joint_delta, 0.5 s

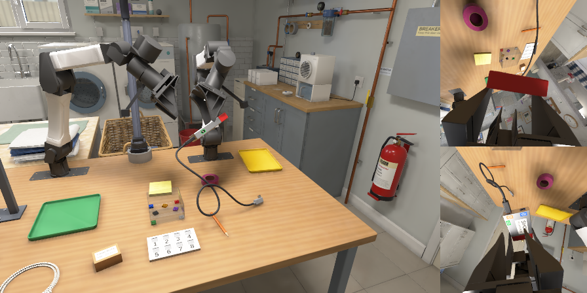R joints 65 15 66 48 89 -39, 291 133 278, 31 71 -63, -87 -4 -48, 39. L joints -1 -31 105 75 58 -85, 286 252 250, 46 -52 -72, 87 8 49, 75. Camera 1089 73 523, -88 23 -41, 25 97 1

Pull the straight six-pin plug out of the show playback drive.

R435437679311349473500 L500500500500500500494
